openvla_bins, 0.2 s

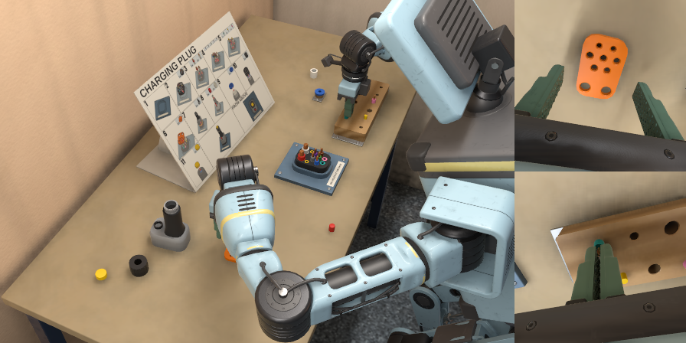R 256 -169 1613, 0 70 72, 42 -65 63, 2. L -44 148 1321, 0 70 72, -96 -19 18, 76. Base. Camera 1091, 0 -70 -71

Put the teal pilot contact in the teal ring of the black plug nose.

128 120 119 128 128 128 0 128 128 128 128 128 128 175 128 128 128
